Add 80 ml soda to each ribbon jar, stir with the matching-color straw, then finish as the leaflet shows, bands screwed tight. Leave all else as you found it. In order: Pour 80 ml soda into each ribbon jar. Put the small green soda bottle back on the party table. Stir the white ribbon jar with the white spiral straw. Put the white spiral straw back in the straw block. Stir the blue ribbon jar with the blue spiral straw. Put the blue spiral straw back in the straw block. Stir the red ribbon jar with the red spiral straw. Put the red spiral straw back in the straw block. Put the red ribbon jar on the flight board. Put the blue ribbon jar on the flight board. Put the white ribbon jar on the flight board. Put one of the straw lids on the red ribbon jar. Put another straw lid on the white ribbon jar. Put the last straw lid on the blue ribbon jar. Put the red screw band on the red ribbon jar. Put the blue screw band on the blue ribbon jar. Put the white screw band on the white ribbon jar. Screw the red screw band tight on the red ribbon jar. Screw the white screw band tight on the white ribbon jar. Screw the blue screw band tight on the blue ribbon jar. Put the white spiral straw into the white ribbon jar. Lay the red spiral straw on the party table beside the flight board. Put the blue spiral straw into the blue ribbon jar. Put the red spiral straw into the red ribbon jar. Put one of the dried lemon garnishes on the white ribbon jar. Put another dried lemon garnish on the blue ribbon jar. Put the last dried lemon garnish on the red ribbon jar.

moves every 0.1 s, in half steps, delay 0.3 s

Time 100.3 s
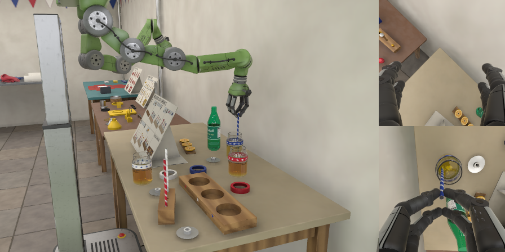C515 R550583629494599513409500458003t518491647i518510647m482506646r482494646e479517604 L470532765544585529583474452126t518574647i518426647m482426647r482574647e400530707

R514502448i503490496
R541500470i503490496
R551500498i503490496
R537496529i503490496
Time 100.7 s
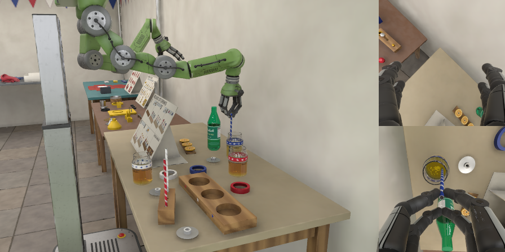C515 R543582622495599514409501458003t518491647i518510647m482506646r482494646e470526601 L469532765544585530583474452126t518574647i518426647m482426647r482574647e400530707

R510496549i503490496
R480496546i503490496
R454496530i503490496
R445498498i503491496
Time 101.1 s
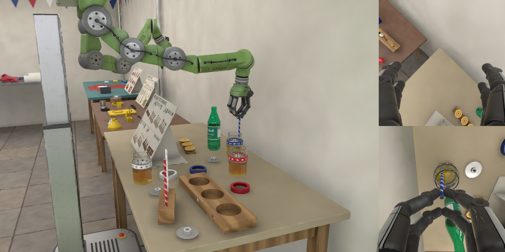C515 R553583624494599514409500458003t518491647i518510647m482506646r482494646e479517601 L470532765544585530583474451126t518574647i518426647m482426647r482574647e401530707

R453498468i503491496
R483500450i503491496
R516500449i503491496
R539500469i503491496e543456491
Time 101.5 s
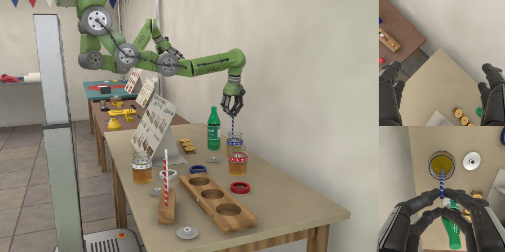C515 R544582627495599514409501458003t518491647i518510647m482506646r482494646e473523603 L470532765544585529583474452126t518574647i518426647m482426647r482574647e400530707

R549500497i504491496
R537498529i504491496
R513496548i504491497
R480494546i504491497
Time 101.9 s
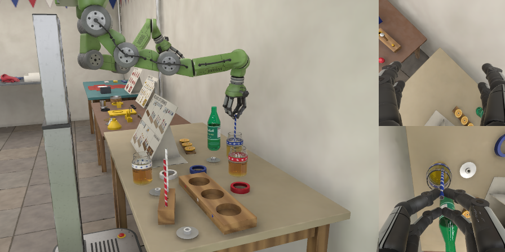C515 R549583620494599514409500458003t518491647i518510647m482506646r482494646e474522599 L470532765544585530583474452126t518574647i518426647m482426647r482574647e401530707

R454496532i504491497
R446498499i504490496
R455498469i504490496
R483500450i504490496
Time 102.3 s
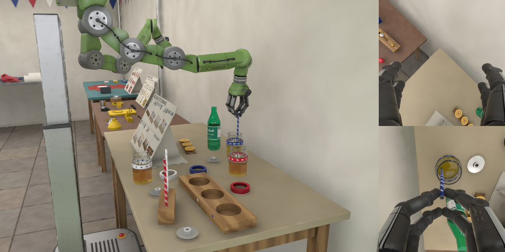C515 R550582628494599514409500458003t518491647i518510647m482506646r482494646e478517603 L470532765544585530583474452126t518574647i518426647m482426647r482574647e400530707

R513502450t499507497i504490496
R539500469i504490496
R549500497i504490496
R537498529i504490496
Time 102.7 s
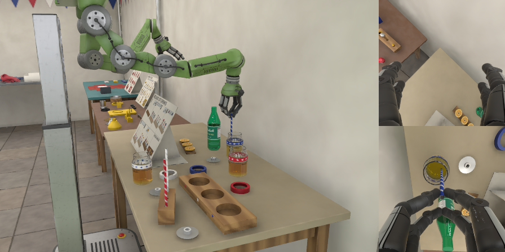C515 R544582622495599514409501458003t518491647i518510647m482506646r482494646e470525601 L469532765544585530583474452126t518574647i518426647m482426647r482574647e400530707

R512496550i504490496
R480494546t501507497i504490496
R454496530i504490496
R446498496i504490496
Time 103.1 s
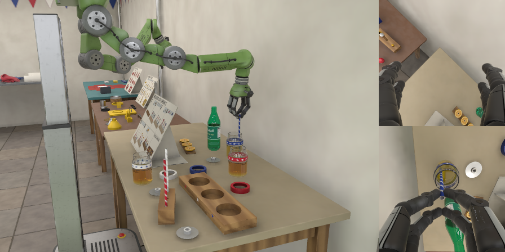C515 R553583624493599514409500458003t517491647i518510647m482506646r482494646e479516601 L470532765544585530583474451126t518574647i518426647m482426647r482574647e400530707

R454498471i504490496
R486500458i504490496
R516500461i504490496
R525500486i504490496
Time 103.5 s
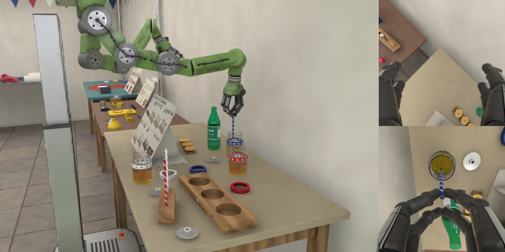C515 R544582628495599514409501458003t518491647i518510647m482506646r482494646e473522603 L470532765544585529583474452126t518574647i518426647m482426647r482574647e400530707

R518500514i504490496
R507498517i504490496
Ri504490496
Ri504490496
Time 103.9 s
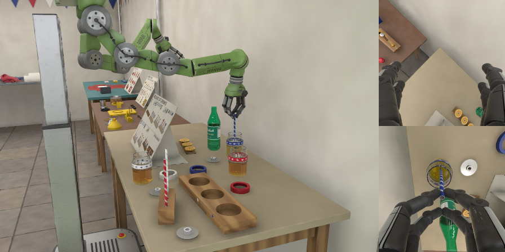C515 R547583623494599514409500458003t518491647i518510647m482506646r482494646e474522600 L470532765544585530583474452126t518574647i518426647m482426647r482574647e400530707

Ri504490496
Ri504490496
Ri504490496
R499500497i504490496
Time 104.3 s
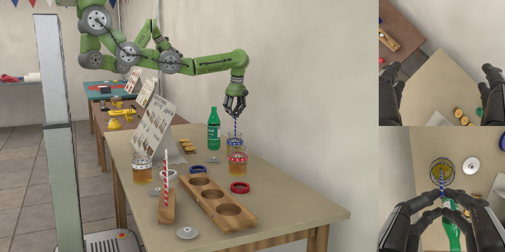C515 R548582625494599514409501458003t518491647i518510647m482506646r482494646e475521602 L470532765544585530583474452126t518574647i518426647m482426647r482574647e400530707

R499500497i504490496
Ri504490496
R496498498i504490496
Ri504490496
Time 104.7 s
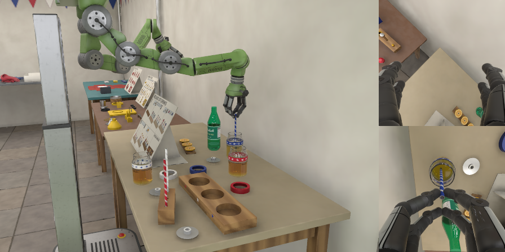C515 R548583624494599514409501458003t518491647i518510647m482506646r482494646e475521602 L470532765544585530583474452126t518574647i518426647m482426647r482574647e400530707

Ri504490496
R496484498i504490496
R498456499i504490496
R498428499i504490496
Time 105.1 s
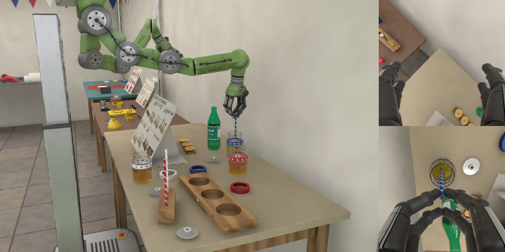C515 R548583624494599514409501458003t518491647i518510647m482506646r482494646e475521601 L470532765544585530583474452126t518574647i518426647m482426647r482574647e400530707

R496406498i504490496
R494398494i504490496
R490402488498504499500i504490496
R483426468493510492500i504490496
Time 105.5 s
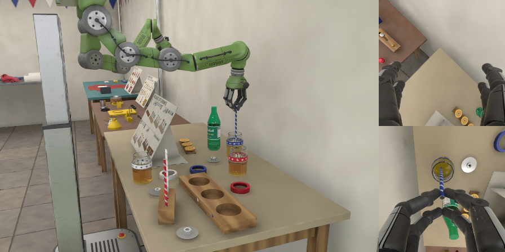C515 R548572624495599514409501458003t518491647i518510647m482506646r482494646e475518601 L470532765544585530583474452126t518574647i518426647m482426647r482574647e400530707

R471458444490518485500i504490496
R459484424485524481500i504490496
R452498411483530477500i504490496
R450504407482532474500i504490496
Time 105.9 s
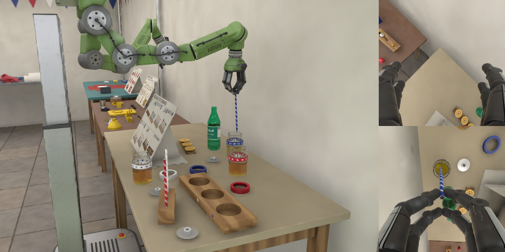C515 R546554619501599511407505463003t518491647i518510647m482506646r482494646e473511600 L470532765544585529583474452126t518574647i518426647m482426647r482574647e400530707

R452506407482532474500i504490496
R456508408484532475500i504490496e424548480 Le502502501
R461512407485532476500i504490496
R469516404491534479500i504490496
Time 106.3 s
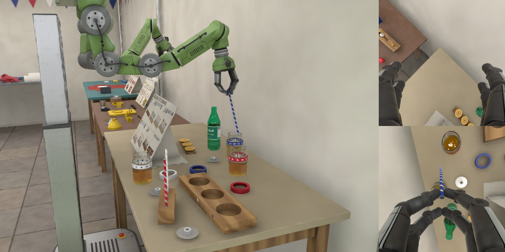C515 R537553600520598497404520482003t518491647i518510647m482506646r482494646e457523595 L470532765544585530583474452126t518574647i518426647m482426647r482574647e400530707

R479520403497538480500i504490496
R491524402505540482500i504490496
R504528400514540482500i504490496
R513530400522540484500i504490496
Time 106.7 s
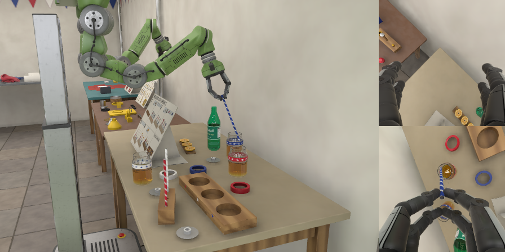C515 R530555580535592483407536504003t518491647i518510647m482506646r482494646e442534590 L470532765544585529583474452126t518574647i518426647m482426647r482574647e401530707

R520534399528540486500i504490496
R517532400529542484500i504490496
R505526401527544483500i504490496
R486516407525548484500i504490496
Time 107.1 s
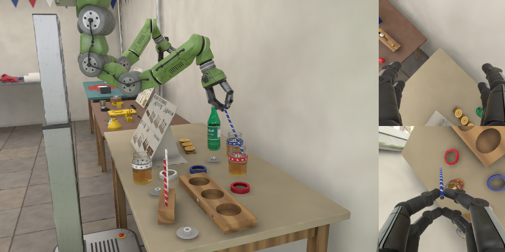C515 R532562559540590484418544536003t518491647i518510647m482506646r482494646e439541584 L470532765544585529583474452126t518574647i518426647m482426647r482574647e401530707

R464508410520552484500i504490496
R446500414515554485500i504490496
R432496419514554491500i504490496
R425494424515552497500i504490496
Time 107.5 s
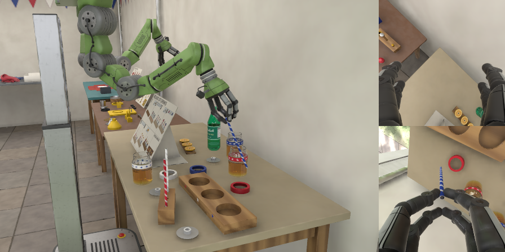C515 R532567538546588487442541570003t518491647i518510647m482506646r482494646e439544575 L470532764544585530583474451126t518574647i518426647m482426647r482574647e401530707

R422492425517550502500i504490496
R419494427519548510500i504490496
R418496429524546515500i504490496
R418496429527544517500i504490496
